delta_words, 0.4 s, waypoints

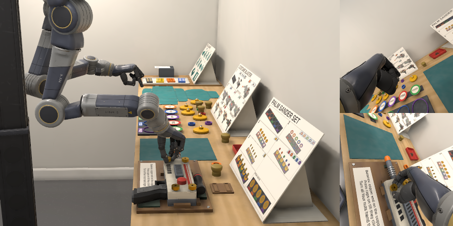R 2 551 1383, 0 100 -1, 67 1 74, 14, tips 11 32 123, 24 62 124, 6 59 123, -10 40 60, -21 41 54. L -123 394 1848, 64 76 3, -76 65 -3, 0, tips 21 -44 80, 17 -48 125, 6 -44 74, -10 -40 66, -22 -39 59. Base. Camera 614, 0 27 96, 100 -1 0

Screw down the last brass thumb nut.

R left 4 down 1 away 4 cw 45 close 14t510516495i499494498m500497499r500501496l500501497 L away 1 tipaway 0t500500501i500500500m500500500r500500500l500500500 B500500500
